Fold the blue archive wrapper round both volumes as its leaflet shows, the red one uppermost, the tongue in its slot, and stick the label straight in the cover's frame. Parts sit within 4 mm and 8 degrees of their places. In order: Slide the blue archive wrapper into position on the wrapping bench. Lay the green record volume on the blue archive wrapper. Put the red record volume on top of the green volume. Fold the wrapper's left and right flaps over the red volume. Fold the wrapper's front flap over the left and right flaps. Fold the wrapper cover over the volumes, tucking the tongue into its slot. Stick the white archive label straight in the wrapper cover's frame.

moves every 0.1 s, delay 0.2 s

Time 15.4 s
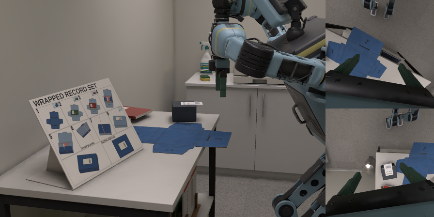C514 R568558777501600501502501400110e627520822 L553586667500600500501500400110e568543592

hold
R494501494496500502500 L495503504500502500500
R485503484490500506500 L488508510500504500500
R476505477482504510500 L481513516500505500500
R472505473476510512500 L477515520500505500500
R472504474472515512500 L477517521500505500500
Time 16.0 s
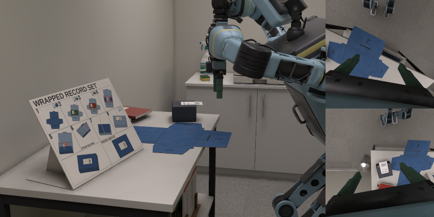C514 R562559771492599486500486401110e626522823 L548589671501600500496500400110e566545597

R474503477470518510500 L477518521500505501500
R478502480468519506500 L477518520500505501500
R481502484467520502500 L477519520500505501500
R483502488467519498500 L477521520500505500500
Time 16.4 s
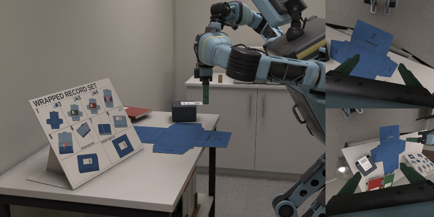C514 R551561760471582450481444419110e627536830 L538597680501600500488500401110e561550607

R485501491467518495500 L478521519500504500500
R488501494467517492500 L479522518500504501500e496508524
R489501496468515490500 L480523517500504501500
R490501498468513487500 L481525516501504501500
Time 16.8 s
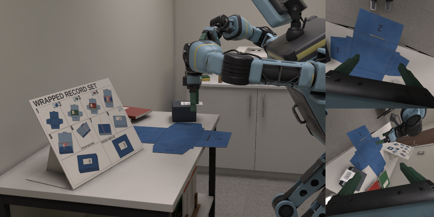C514 R544561755458553426458417464110e630555834 L528606689501600500482500402110e559554618

R491501499468512485500 L482528515501504501500
R492501501469510484500 L485527512500503500500
R493501502469509483500 L489526510500502500500
R493501504469508481500 L493523506
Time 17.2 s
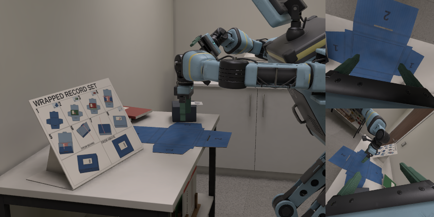C514 R540562755452524416437424514110e632569835 L520618695501600500476500403110e558561628

R493501505469506480500 L497518503
R493501506470504480500 L498511501500500501500
R494501506471503479500
R493502507471502478500
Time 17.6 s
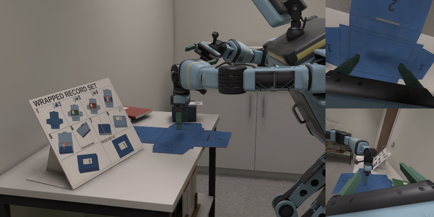C514 R537562757448499415422461548110e635580834 L518626697500600500475500403110e558566631

R493502508471502478500e504514497
R492502508471501477500e503513497
R492503508472500477500e501513496
R491502509472499477500
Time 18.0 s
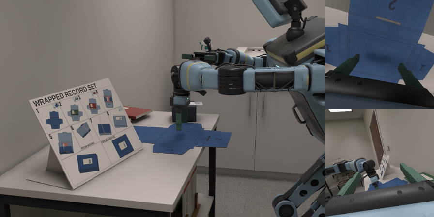C514 R534563760442482420418515556110e636587832 L518626697500600500475500403110e558566631

R490503510472499476500
R488503510472500476500
R487503510472500476500
R484503510473500476500
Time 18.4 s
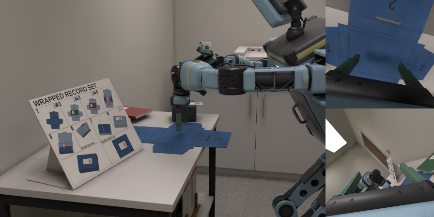C514 R529564764434472430433564537110e636591831 L518626697500600500475500403110e558566631

R481504510474501475500
R475504509474504474500
R468504508475507474500
R465503505481508477500
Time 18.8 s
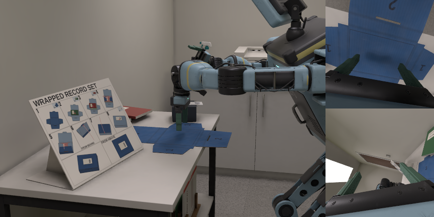C514 R520565768422474442465594504110e633591831 L518626697500600500475500403110e558566631

R466502502489509482500
R466501501494510485500e468504492
R466501499497510486500e464514486
R463502495506511487500e455513480
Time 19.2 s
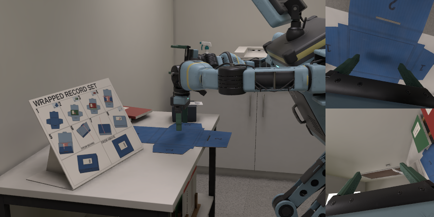C514 R504566769410488458494599486110e620591829 L518626697500600500475500403110e558566631

R461501493515511489500e451505478
R465500492516508492500
R473499493513506494500
R485499497508504496500
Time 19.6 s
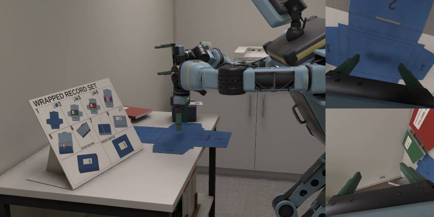C514 R488566766405509471509600500110e601593820 L518626697500600500475500403110e558566631

R495499499
hold
hold
hold
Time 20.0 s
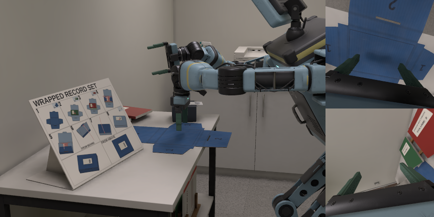C514 R484566765404514475513599507110e595592817 L518626697500600500475500403110e558566631

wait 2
L500510501
L499521501e501508502
L498524501e501509504
L498520501
L500516501
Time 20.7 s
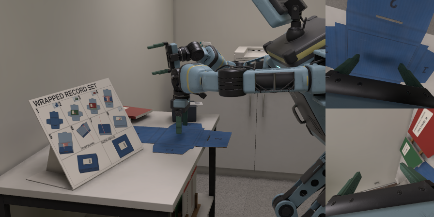C514 R484566765404514475513599507110e595592817 L518632697500600500475500403110e558569632

L500511500
L500506500
L500507499
L500507497500501500500
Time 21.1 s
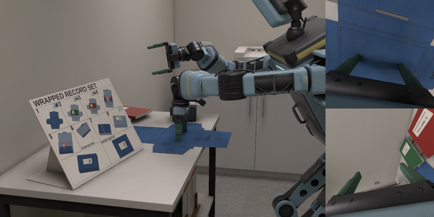C514 R484566765404514475513599507110e595592817 L518637698500600500475500403109e559571633

L500507493500502500500
L500507486499504500500
L500507480500506499500
L501507476500507499500
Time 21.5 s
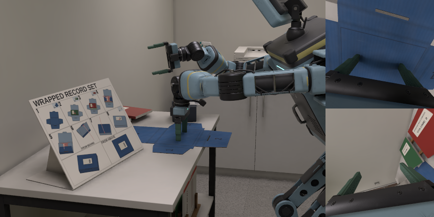C514 R484566766404514475513599507110e596592817 L518637697499600501473500404110e558571630

L501507475499508500500
L500507474500508500500
L501507473499508499500e501499478
L501507475499507499500
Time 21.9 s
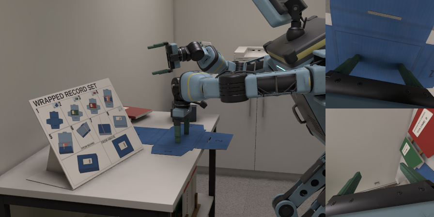C514 R484566765404514475513599507110e595592817 L518637688499600501463500407109e558571621

L500507478499506499500
L500507483499504499500
L500507488500503500500
L500507492
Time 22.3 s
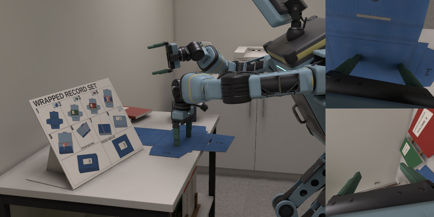C514 R485566765404514475513599507110e595592817 L518637679500600501455500411109e559570614

hold
L500507496
hold
L500507496
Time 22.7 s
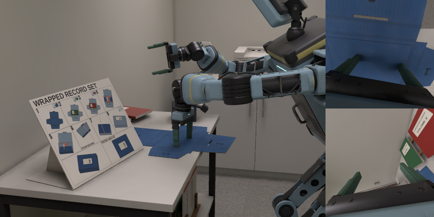C514 R484566765404514475513599507110e595592817 L518637678499600501453500412109e559570613

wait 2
L500509496
L500510495
L500510494499501499500
L499510492499502499500
L499510489499503499500
L499510486499505499500
L498510484499506499500
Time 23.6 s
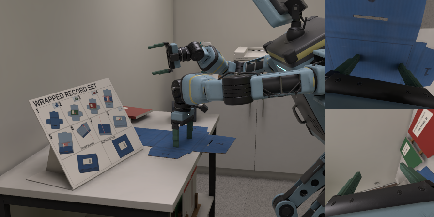C514 R485566765404514475513599507110e595592817 L518637676500600501451500413109e559570612

L498510483500506500500
L498510484500505500500
L499510485499505499500
L499510487499504499500
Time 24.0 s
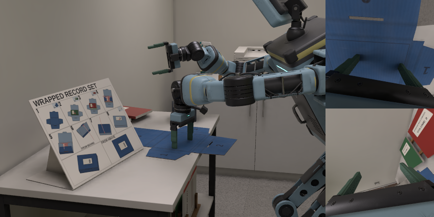C514 R485566765404514475513599507110e595592817 L518637671499600501445500417109e560570608

L499510490
L499510492
L500510494499501500500
hold
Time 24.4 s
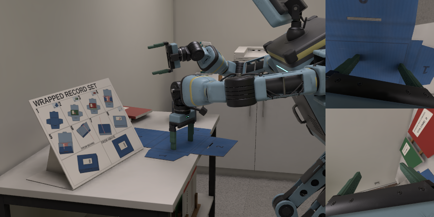C514 R485566765404514475513599507110e595592817 L517637669500600501442501419109e561571606

hold
L500510495
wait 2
L500502495
L501493496499501499500e501492496
L505475498502501499500e501485492
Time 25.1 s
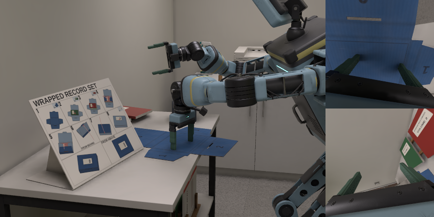C514 R484566765404514475513599507110e595592817 L517637668500600501442500419110e561570605

L512458500506500498500e504481483
L527452497510500496500e510482469
L541452495513500494500
L551455493515500493500
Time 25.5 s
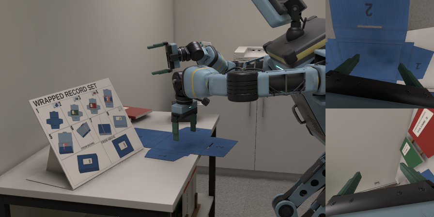C514 R484566765404514475513599507110e595592817 L524622668503600509441509420110e563563597

L557463493516501492500
L556471493516501492500e525502459
L551478494514500493500e525501464
L542485495511500494500
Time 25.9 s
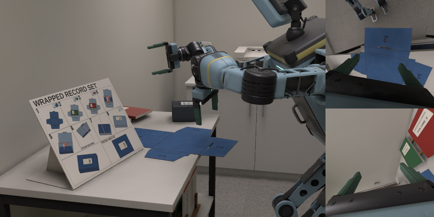C514 R484566765404514475513599507110e595592817 L547605664513594532443533425110e573562578

L532490496509500495500
L517495498
hold
hold
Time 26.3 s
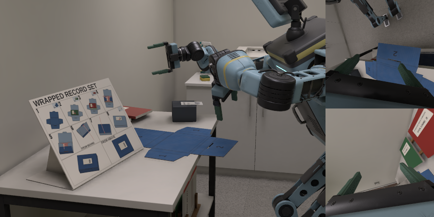C514 R484566765404514475513599507110e595592817 L561600663518588544445546430110e581563569

L500501500
L501500500
R500495500e500495500 L500496500e500504501
R500487500500500501500e501487500 L500488500e499506503
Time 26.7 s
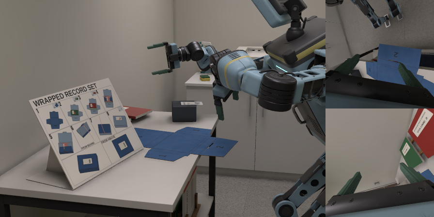C514 R484566765404514475513599507110e595592817 L561600663518588543446546430110e581563569

R501479500e502479500 L500481500500500501500e500501504
R501474500e501475500 L500475500e501495505
R501471501500500500500e500473499 L500472500e501492506
R500474500e501474499 L500475500e502489505
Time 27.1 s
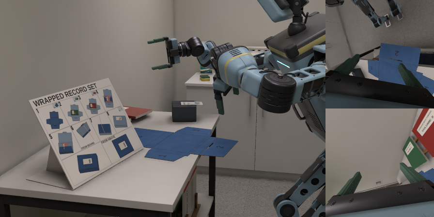C514 R485555765404513475512599507110e596584817 L561590663517588544445545430110e581563571

R500476500e502474499 L500477500e503486504
R501477500500500500500e503475499 L500478500500501501500e504485504
R501478500e504475499 L500479500e504485504
R500480500e504476498 L500480501500500500500e505485504
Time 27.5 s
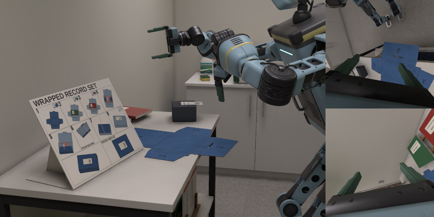C514 R485545765404513475511599507110e596572816 L561580663517588544445545430110e582557573

R500482500e504476498 L500481500e506486505
R499486500e505477497 L500483500e507488505
R499492500e506479496 L500490500500500499500e509491506
R498502500500500499500e505487497 L500498500500500498500e507499505
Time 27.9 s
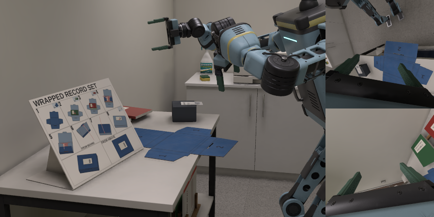C514 R485536765404513475511599507110e598561816 L561571663517588544445545430110e584551575

R498506500 L500503500e503505503
hold
R501496500500500500500
hold
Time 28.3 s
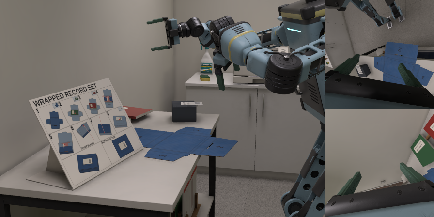C514 R484538765404514475512599507110e600559815 L561572663519588544446547430110e586552577

hold
B502502499
B506508498
B511514496
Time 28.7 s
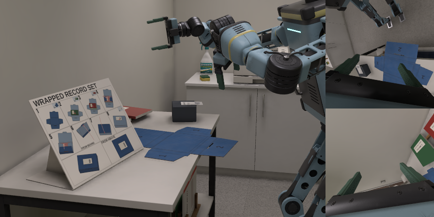C514 R484537765404514475513599507110e599558815 L561571663519588544445546430110e585551576

B516521494
B520526492
B523530490
B525532489
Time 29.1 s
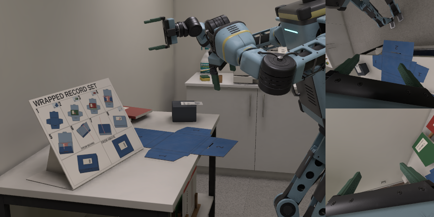C514 R479537760404514477513599507110e595558807 L554571656519588543444546431110e577551569

B526533490
L500500500 B525532490
B524530490
B522528491
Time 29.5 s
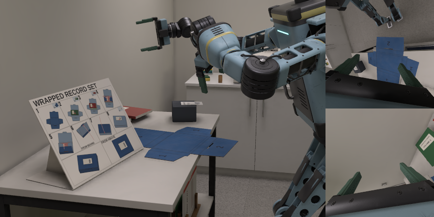C514 R470537751403514480513599506110e588558794 L541571644521588543442546433110e562551557

B518523493
B513517495
B508511496
B504505498
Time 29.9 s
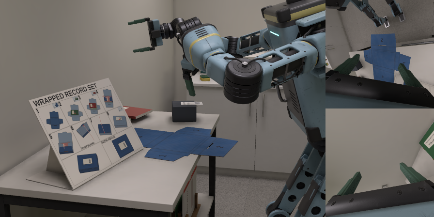C514 R463537744403514483513599506110e582558785 L531571636522588542440546435110e551551549

hold
hold
hold
hold
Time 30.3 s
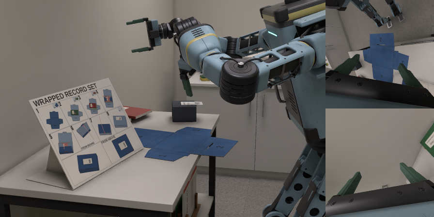C514 R463537744402514483513599506110e582558784 L531571636522588542440546435110e550551548

hold
R500512496500506498500
R500525492499511497500
R500539486498515496500
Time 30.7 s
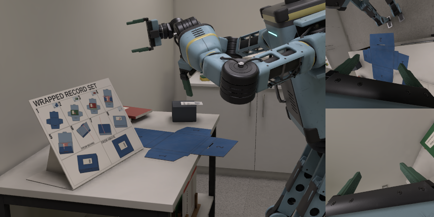C514 R463541743402516488515599505110e581560783 L531571636522588542440546435110e550551548

R500548483499517496500
R500555481499517496500
R500557480499516496500 L500500500
R500558481499516497500
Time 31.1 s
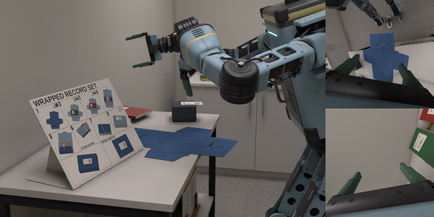C514 R463559736403521509521598499110e577575772 L531571636522588542440546435110e549551548

R500558482499516497500
R499559482499515497500
R497558484499514498500
R496556487500512498500
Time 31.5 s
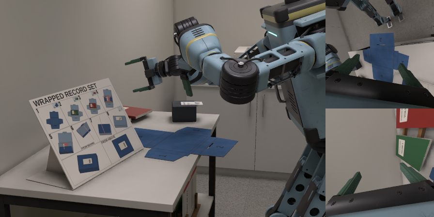C514 R462585728408526530525596491110e575589754 L531571636522588542440546435110e549551548

R495551490500511498500
R495544494500509499500
R494536497500506499500
R494526500
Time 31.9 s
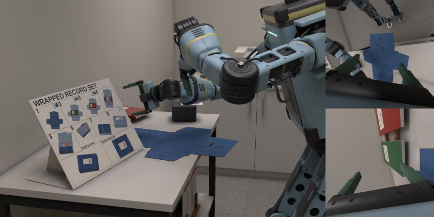C514 R460608724415528545525596487110e573595738 L531571636522588542440546435110e549551548

R494517501
R497509501
R499503500
hold
